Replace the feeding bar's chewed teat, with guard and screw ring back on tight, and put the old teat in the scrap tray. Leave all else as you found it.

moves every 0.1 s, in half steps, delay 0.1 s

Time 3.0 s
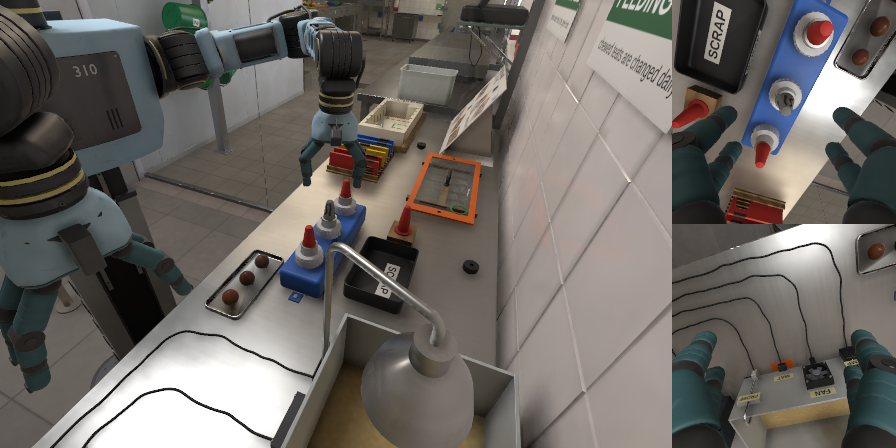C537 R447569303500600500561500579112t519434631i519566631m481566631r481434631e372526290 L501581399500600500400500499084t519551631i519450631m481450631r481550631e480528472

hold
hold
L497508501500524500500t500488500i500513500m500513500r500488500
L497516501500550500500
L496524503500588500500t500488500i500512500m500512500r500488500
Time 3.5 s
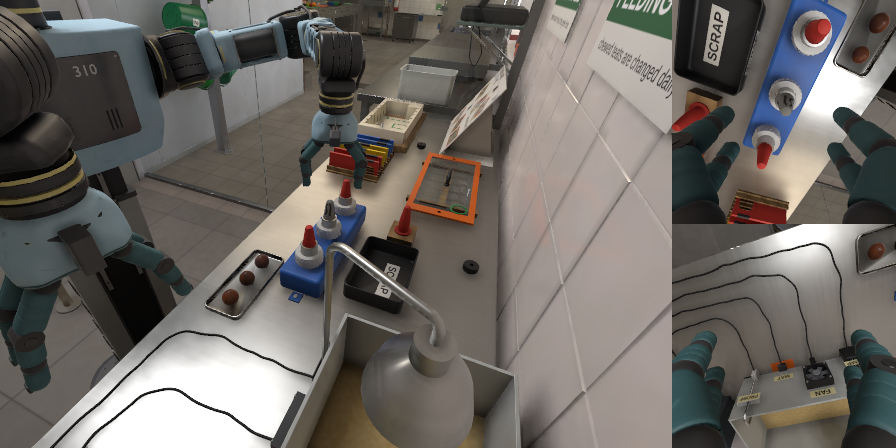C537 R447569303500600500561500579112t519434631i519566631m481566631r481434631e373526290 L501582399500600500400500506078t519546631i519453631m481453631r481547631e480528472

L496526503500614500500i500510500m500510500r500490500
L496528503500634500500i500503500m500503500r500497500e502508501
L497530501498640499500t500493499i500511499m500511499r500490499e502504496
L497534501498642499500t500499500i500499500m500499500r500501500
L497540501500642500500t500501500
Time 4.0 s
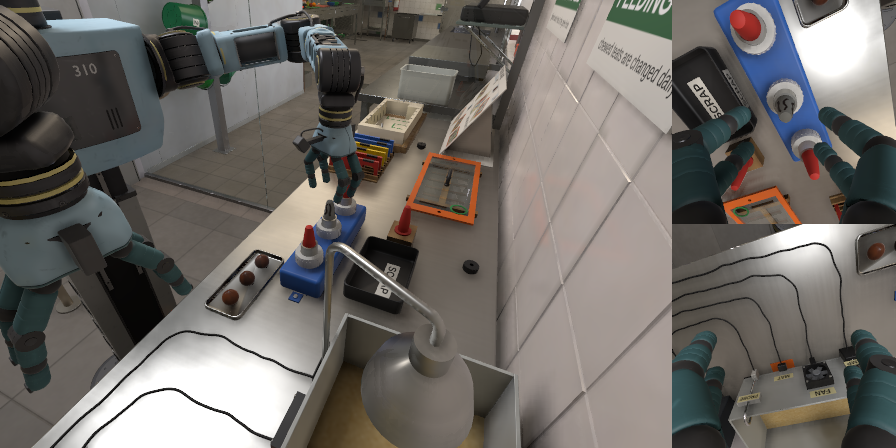C537 R447569303500600500561500579112t519434631i519566631m481566631r481434631e372526290 L501588399500600500440500580054t519535631i519466631m481466631r481535631e481531473

L496544503500642500500
L497546501500642500500
L497544501500644500500e504512497
L497542501500644500500e504504493
L497540501500642500500
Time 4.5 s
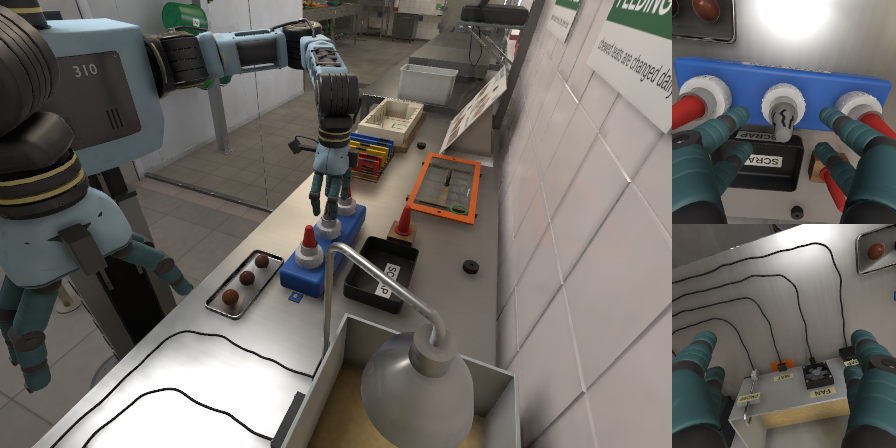C537 R447569303500600500561500579112t519434631i519566631m481566631r481434631e373526290 L501597399500600500540500592059t519538631i519462631m481462631r481538631e481534473

L497540501498642499500
L497538501498642499500
L497538501498642499500
L497532501500642500500e504508491
L497528501501644498500e504502493
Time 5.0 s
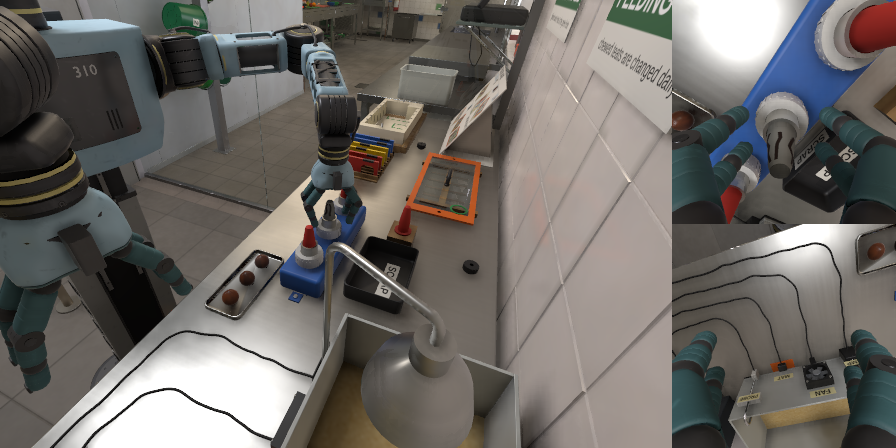C537 R447569303500600500561500579112t519434631i519566631m481566631r481434631e372527290 L501606399500600500599500512060t519538631i519462631m481462631r481538631e481536472

L497522501501644498500e503498495
L496520500500640500500
L497518501500618500500
L497516501500592500500
L497510501498556499500
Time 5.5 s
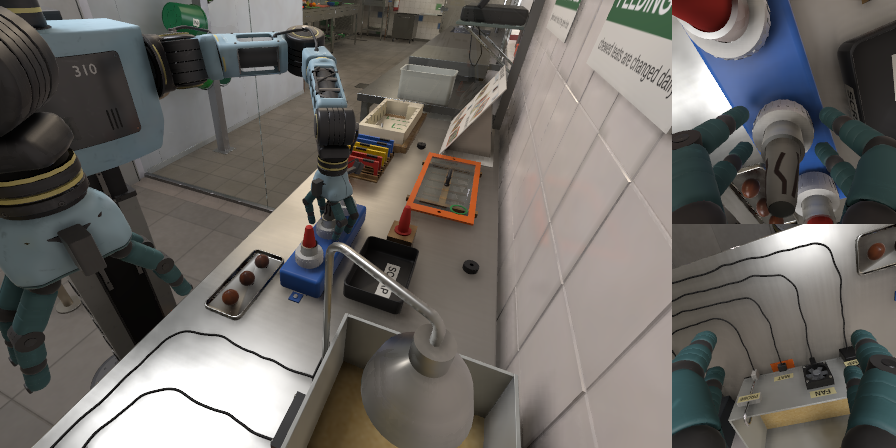C537 R447569303500600500561500579112t519434631i519566631m481566631r481434631e372526290 L501611399500600501565501424060t519538631i519462631m481462631r481538631e482537471

L497504501498528499500
hold
hold
hold
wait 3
L496498500
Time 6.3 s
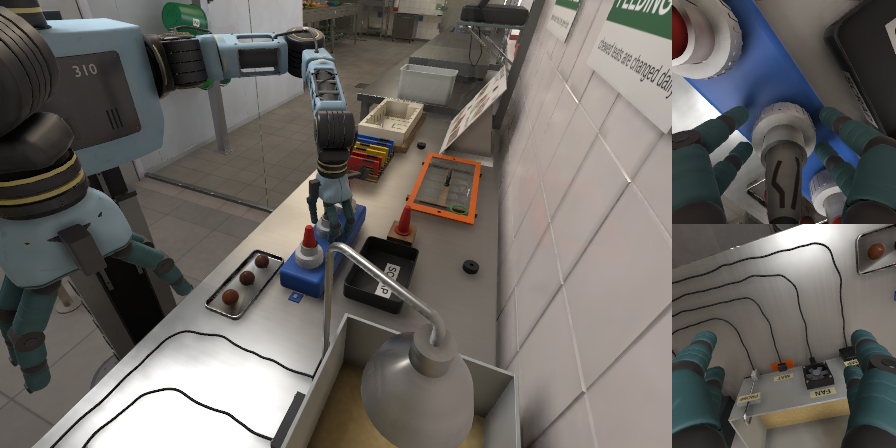C537 R447569303500600500561500579112t519434631i519566631m481566631r481434631e372526290 L501612399500600500550500413060t519538631i519462631m481462631r481538631e482538471

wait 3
L497498501t500495500i500505500m500505500r500495500
L499498502500498500500
Lt500495500i500505500m500505500r500495500
Lt500495500i500505500m500505500r500495500
L497498501500498500500t500495500i500505500m500505500r500495500
Lt500495500i500505500m500505500r500495500
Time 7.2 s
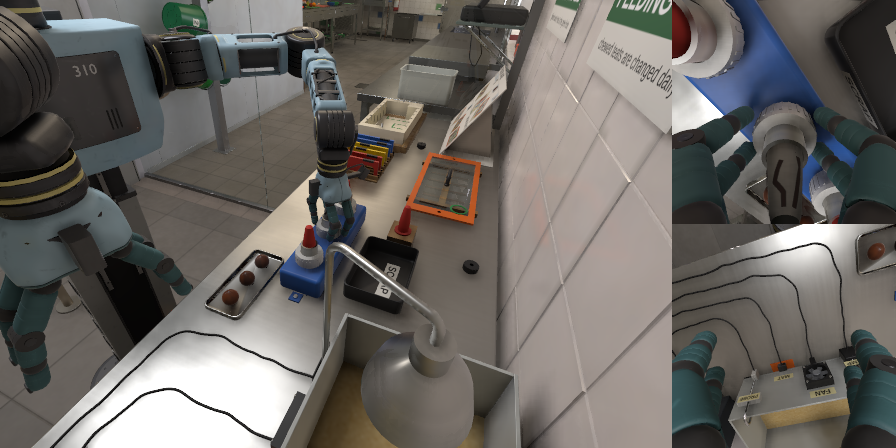C537 R447569303500600500561500579112t519434631i519566631m481566631r481434631e372526290 L501612399500600500551500414049t519532631i519467631m481467631r481533631e482538471

L498498499500496500500t500495500i500505500m500505500r500499500
L497498501500490500500t500498500i500505500m500501500
L497498501500472500500t500501500i500505500
L497498501500448500500t500495499i500507499m500508499r500492499
L498498499500416500500t500485496i500519494m500522494r500478494e502498496
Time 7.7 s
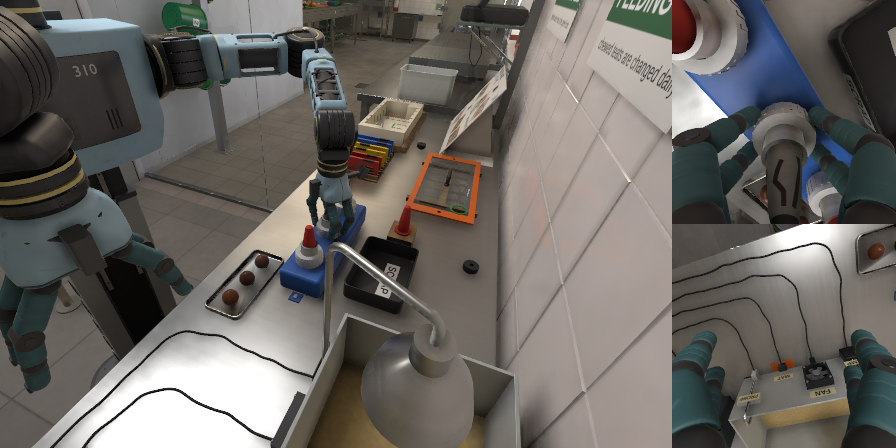C537 R447569303500600500561500579112t519434631i519566631m481566631r481434631e372526290 L501612399500600500556500417040t519529631i519473631m481470631r481531631e482538471

L496498498500388500500t500477492i500531487m500535487r500466487
L498498499501370498500t500477491i500534484m500536484r500464485
L498496499501362498500t500479492m500536484e502496492
L498496499500360500500
L500496500500360500500t499480493i500533485m500535485
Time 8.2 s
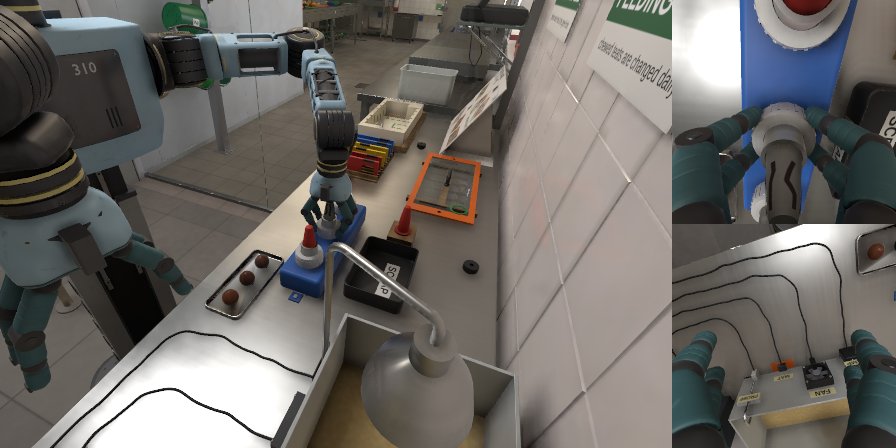C537 R447569303500600500561500579112t519434631i519566631m481566631r481434631e372526290 L501612399500600500598500480033t519524630i519475631m481472631r481528631e482538471

L500496500500360500500
L501496498501360498500e502496496
L501496498501360498500
L503496499501360498500
L503496499500360500500
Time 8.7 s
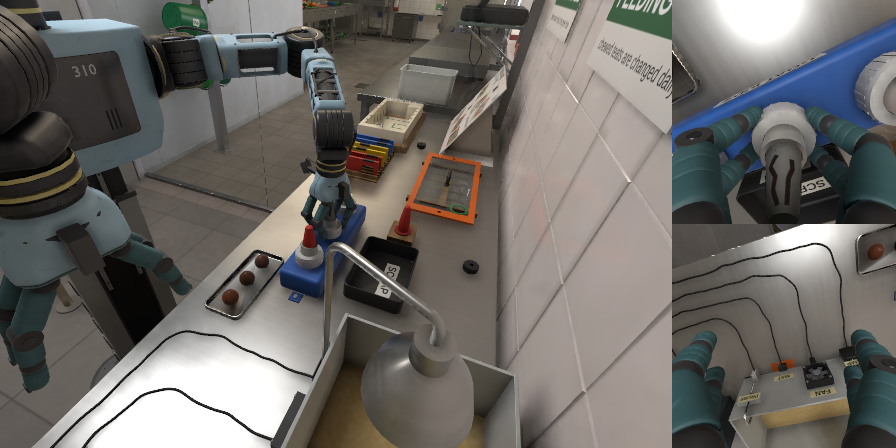C537 R447569303500600500561500579112t519434631i519566631m481566631r481434631e373526290 L500612399500600500568500574033t519524630i519475631m481472631r481528631e482538471

L504496502500360500500e501500498
L504496502500360500500
L504496502501360498500
L504496502501360498500e501496494
L503496504501362498500
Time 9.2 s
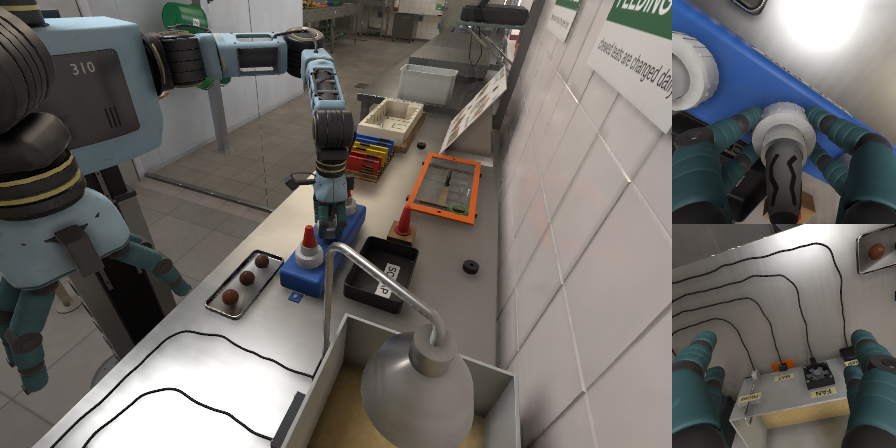C537 R447569303500600500561500579112t519434631i519566631m481566631r481434631e372526290 L500612399500600500472500596033t519525630i519475631m481472631r481528631e482538471

L504496504500362500500
L504496504500360500500
L502496505500360500500e500494500
L502496505500360500500
L502496505500360500500
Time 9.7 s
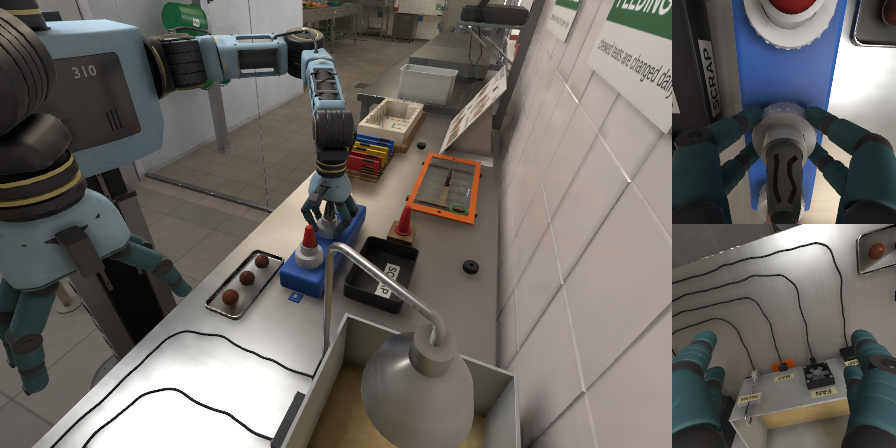C537 R447569303500600500561500579112t519434631i519566631m481566631r481434631e372527290 L500612399500600500404500526033t519525630i519475631m481472631r481528631e482538471

L501496507500360500500
L499496506500360500500
L499496506500362500500e500500500
L497496505500362500500
L497496505500368500500
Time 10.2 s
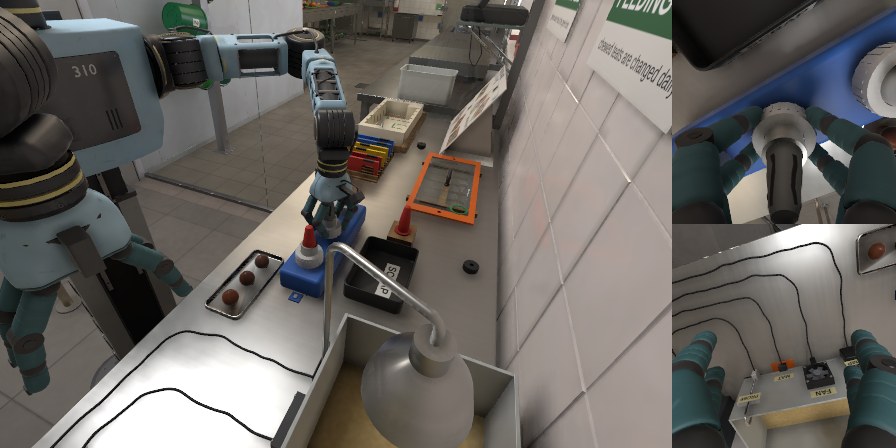C537 R447569303500600500561500579112t519434631i519566631m481566631r481434631e372526290 L501612399500600500427500431033t519525630i519475631m481473631r481528631e482538471

L497496505500406500500
L496496504500450500500
hold
hold
hold
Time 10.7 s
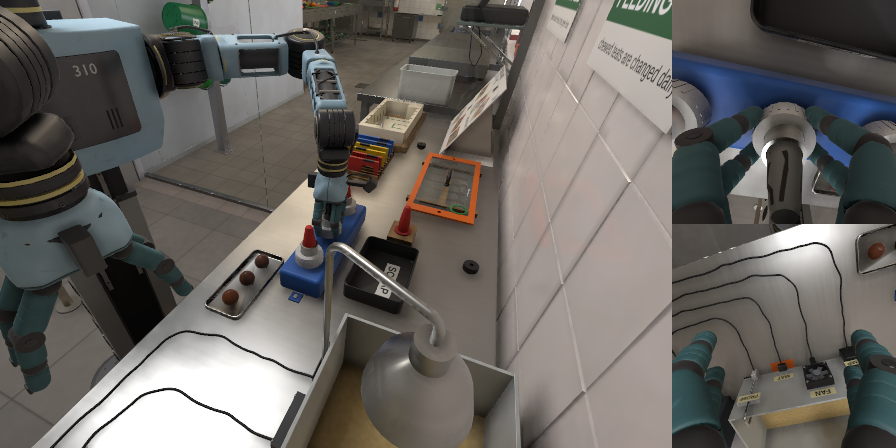C537 R447569303500600500561500579112t519434631i519566631m481566631r481434631e372526290 L501611399500600500480500402033t519525630i519475631m481472631r481528631e482538472

L496496503500500500500
hold
Lt499490497i501518494m501519494r501482494
L495498502500502500500t500501500i500501500m500501500r500501500
L495498502500508500500t500502500i500498500m500498500r500502500
L495498502500514500500t500503500i500496500m500496500r500503500
L496498500500528500500t500508500i500489500m500491500r500507500e502494492
L496498500500546500500t499510501i500488500m500490500r500508500
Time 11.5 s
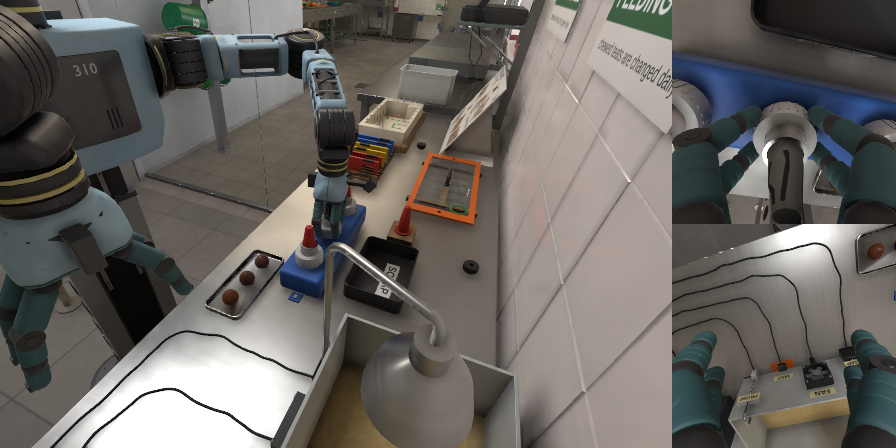C537 R447569303500600500561500579112t519434631i519566631m481566631r481434631e372526290 L501611399500600500478500402039t519528630i519473631m481470631r481531631e482538471

L497498501500574500500t499509501i500491500m500494500r500505500
L497498501500602500500t499504501i500496500m500498500r500502500
L499498502500622500500t499500500i500499500e502498496
L497498501500632500500t500499500i500501500m500501500r500499500
L497498501500636500500
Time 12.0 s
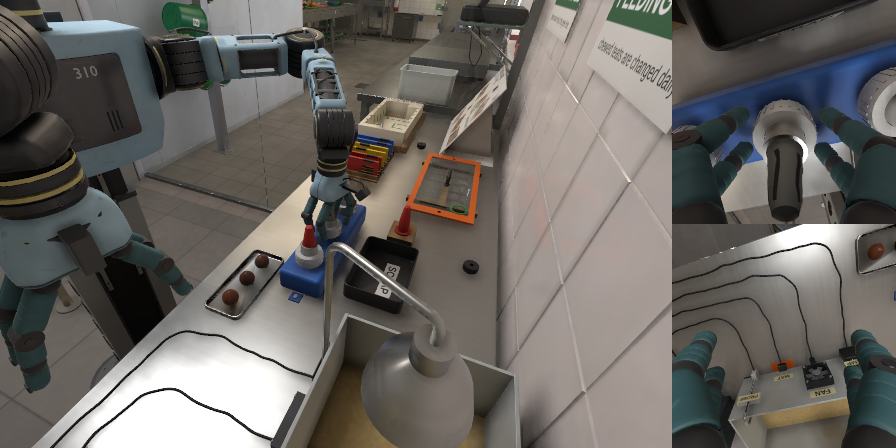C537 R447569303500600500561500579112t519434631i519566631m481566631r481434631e373527290 L501611399500600500429500429059t518538631i519463631m481463631r481537631e482538471

L497498501500638500500
L497498501500638500500e501500498
L498498499500638500500
L498500499500638500500
Re504500502 L498500499500636500500e502496496
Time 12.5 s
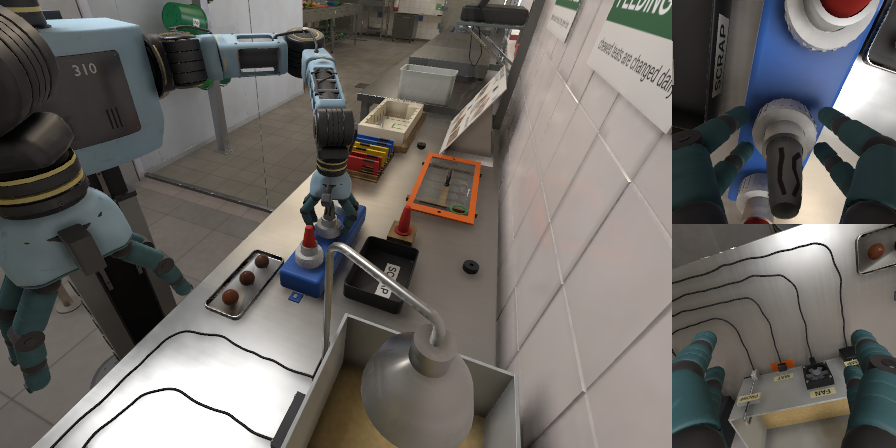C537 R447569303500600500561500579112t519434631i519566631m481566631r481434631e372526290 L501611399500600501402500522057t518537631i519463631m481463631r481537631e482538471

L497498501500636500500
L497498501500636500500
L497498501500638500500
L497500501500638500500e501498498
L497498501500638500500
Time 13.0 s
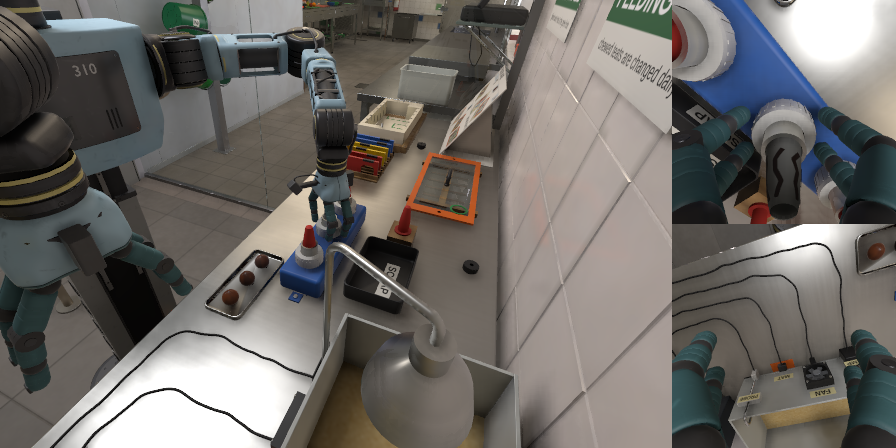C537 R447569303500600500561500579112t519434631i519566631m481566631r481434631e372526290 L501611399500600500466500594057t518537631i519463631m481463631r481537631e482538471

L498498499500638500500
L498498499500636500500
L498498499500636500500e502496492
L497498501500636500500
L497498501500638500500
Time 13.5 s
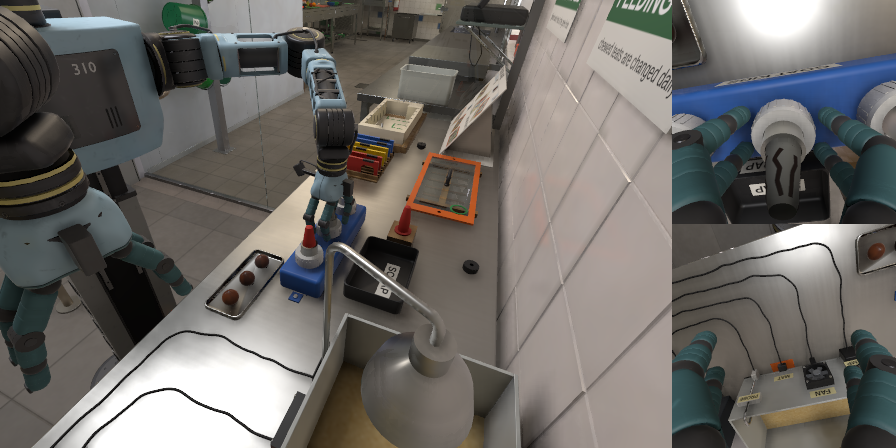C537 R447569303500600500561500579112t519434631i519566631m481566631r481434631e372526290 L501611399500600500562500579057t518537631i519463631m481463631r481537631e482538471

L497498501501638498500
L497500501501638498500
L497500501501614498500e502498496
L497498501500570500500
hold
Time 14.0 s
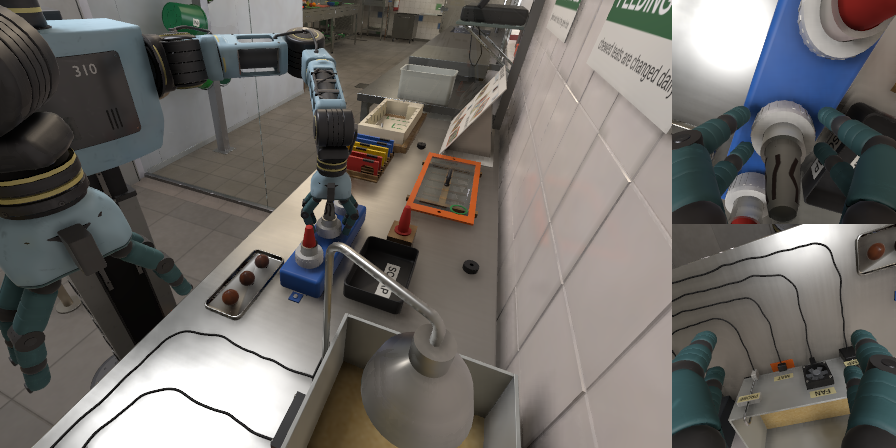C537 R447569303500600500561500579112t519434631i519566631m481566631r481434631e372526290 L501611399500600500600500492057t518537631i519463631m481463631r481537631e482538471

L497498501500508500500
hold
hold
L498500499t500495500i500505500m500505500r500495500
L498500499500498500500
L498500499500496500500t500495500i500505500m500505500r500495500
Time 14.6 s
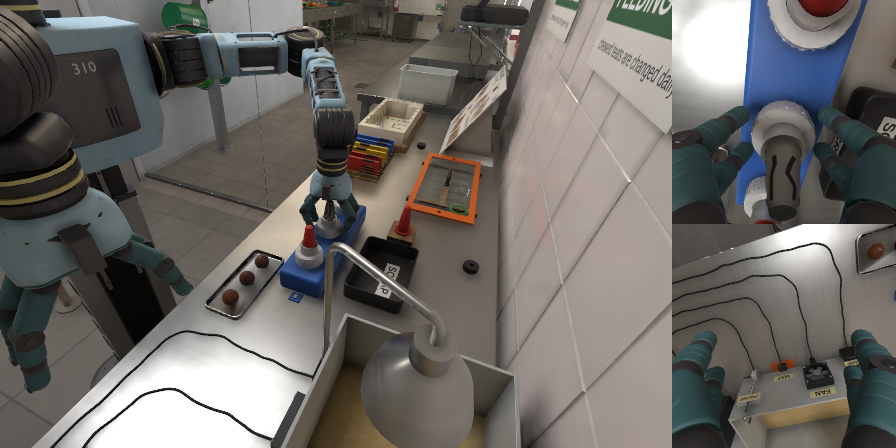C537 R447569303500600500561500579112t519434631i519566631m481566631r481434631e372526290 L501611399500600500598500479056t518536631i519464631m481464631r481536631e482537471

L497498501500492500500t500495500i500505500m500505500r500495500
L497498501500480500500t500495500i500505500m500505500r500495500
L497498501500460500500t500495500i500505500m500505500r500495500
L497498501500426500500t500495500i500505500m500501500r500495500
L498498499500392500500t500496499i500506499m500506499r500494499e501496494
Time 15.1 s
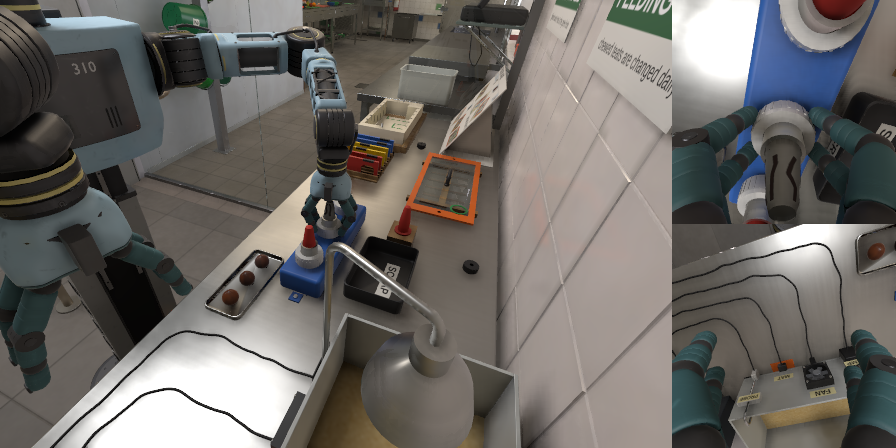C537 R447569303500600500561500579112t519434631i519566631m481566631r481434631e372526290 L501611399500600500599500489042t518528631i519471631m481470631r481529631e482538471

L498498499500370500500t500487496i500520494m500521494r500481494
L498498499500362500500t500479493i500532488m500533488r500469488
L498498499500360500500t500477491i500536484m500536484r500465485
L498498499501360498500i500535485m500535485e502498496
L500496500501358498500r500467486
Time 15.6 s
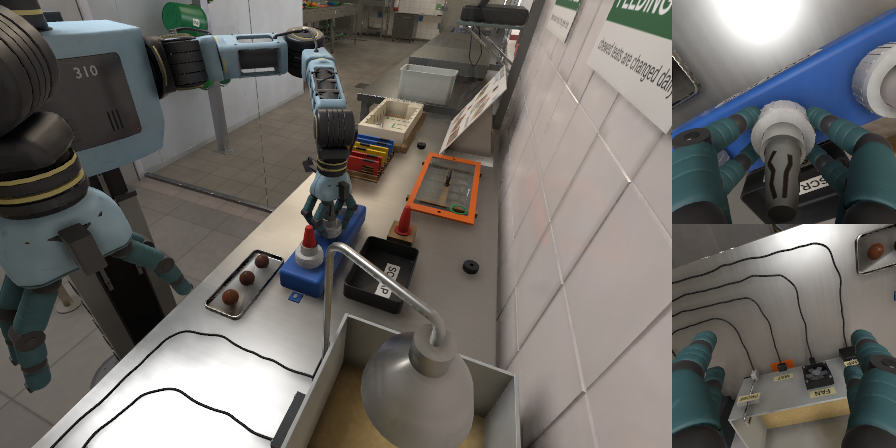C537 R447569303500600500561500579112t519434631i519566631m481566631r481434631e373526290 L501611399500600500571500571036t519525630i519473631m481473631r481526630e482538471

L500496500500358500500t499479492
L500496500500358500500
L500498500500360500500e501498498
L500496500500360500500
L500496500500360500500
